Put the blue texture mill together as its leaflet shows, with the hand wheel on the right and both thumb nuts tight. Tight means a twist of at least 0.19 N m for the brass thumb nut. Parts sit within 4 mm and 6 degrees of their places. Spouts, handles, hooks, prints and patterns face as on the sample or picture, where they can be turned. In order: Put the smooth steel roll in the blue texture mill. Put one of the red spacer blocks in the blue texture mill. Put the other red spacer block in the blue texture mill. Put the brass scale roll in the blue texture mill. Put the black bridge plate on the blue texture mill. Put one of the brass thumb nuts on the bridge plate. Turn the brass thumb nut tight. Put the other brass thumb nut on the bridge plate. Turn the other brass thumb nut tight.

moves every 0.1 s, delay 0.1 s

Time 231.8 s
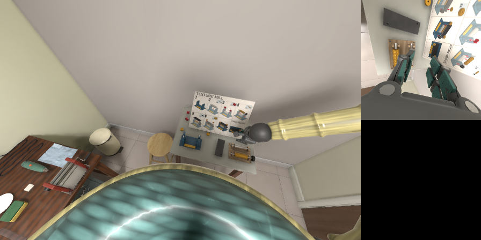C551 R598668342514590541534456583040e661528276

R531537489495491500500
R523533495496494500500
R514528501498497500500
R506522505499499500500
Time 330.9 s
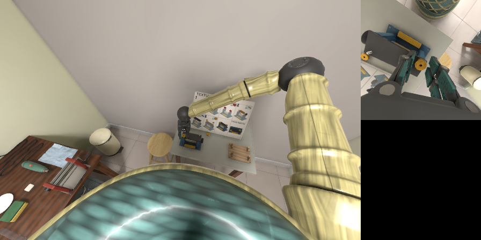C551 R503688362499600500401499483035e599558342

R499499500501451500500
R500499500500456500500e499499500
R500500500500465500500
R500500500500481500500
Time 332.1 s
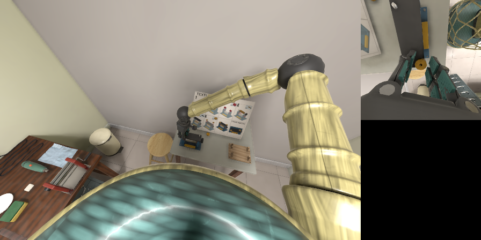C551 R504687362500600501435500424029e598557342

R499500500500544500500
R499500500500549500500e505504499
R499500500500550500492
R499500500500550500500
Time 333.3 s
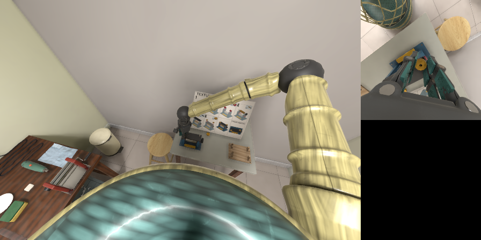C551 R503687362500600500474500597024e602562341

R500500499500550500500e504505499
R500500499500550500500
R500500499500550500500
R500500499500550500500e504506499
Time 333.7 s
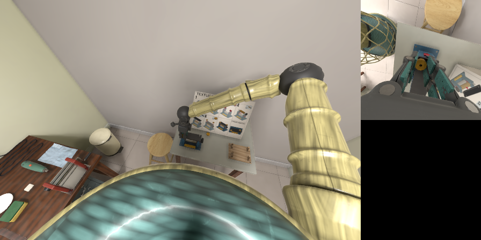C551 R503687362499600500547500588024e603564341

R500499499500550500500
R500499499500550500500
R500499499500550500500e503506499
R500499499500550500500
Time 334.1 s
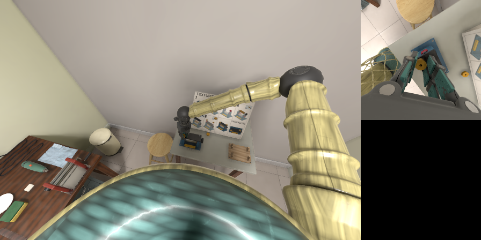C551 R503687362499600500595501532024e605567340

R500499499500550500500e506508498
R500499499500550500500
R500499499500551500500
R499499499500551500500
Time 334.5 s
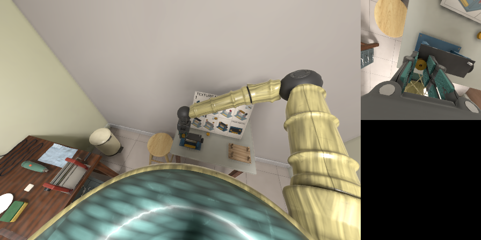C551 R504687362499600501591501458024e607570339

R499499499500550500500
R499499499500547500500e505510498
R499499499500542500511
R499499499500528500500
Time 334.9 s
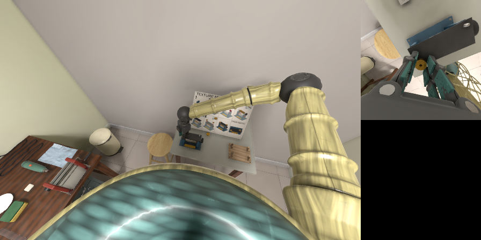C551 R504687362500600501540501408024e609573339

hold
R500501500500496500500
R500500500500486500500
R500500500500474500500
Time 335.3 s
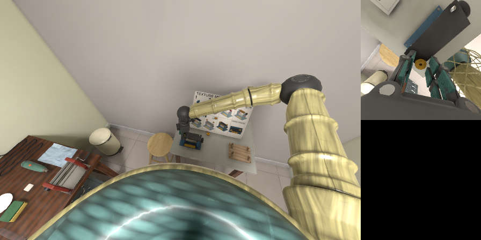C551 R504687362499600501530501405035e609573339

R500500500500460500500
R499500500500452500500
R499499500500450500500
R500499500500450500500
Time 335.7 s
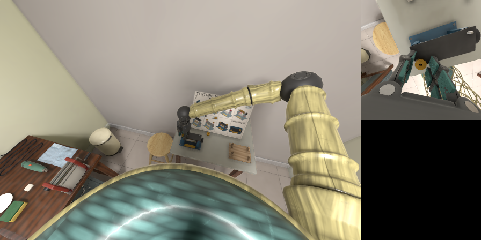C551 R503687362499600501579501439035e607569340

R500500500500450500500e498494501
R500500500500450500500
R500500500500450500500
R500500499500450500500
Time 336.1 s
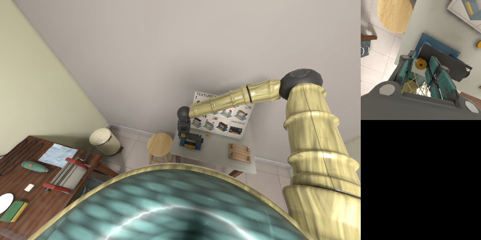C551 R503688362499600501600501510035e605567340

R500499499500450500500e496495501
R500499500500450500500
R499500500500450500500
R499500500500450500500
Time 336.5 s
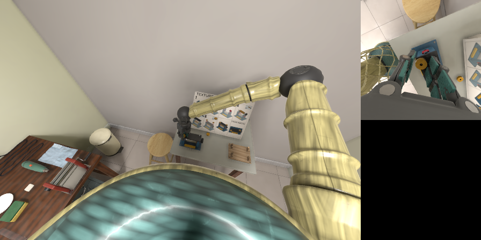C551 R503687362499600500566500575035e603564341

R500500500500450500500
R500500500500450500500e499497500
R500499500500450500500
R500499500500450500500
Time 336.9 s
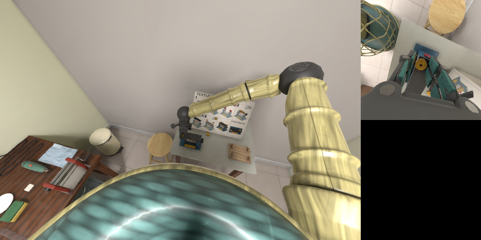C551 R503687362499600500497500600035e602562341

R500499500500450500500
R499500499500450500500
R500500500500449500500
R500500500500449500500
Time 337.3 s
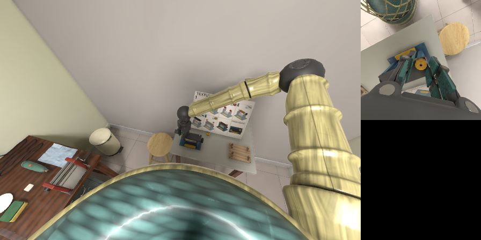C551 R503687362500600500429500570035e601560341

R500500500500450500500
R500500500500450500500
R500500500500450500500
R500499500501450500500
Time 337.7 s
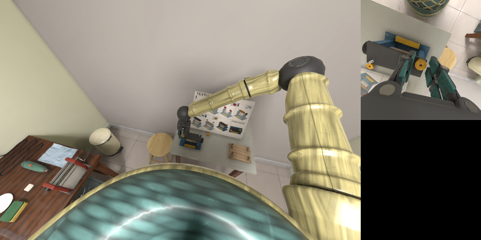C551 R503687362500600500400500502035e599558342

R500499500501450500500
R499500500500452500500e498499501
R499500500500456500500
R500500500500464500500
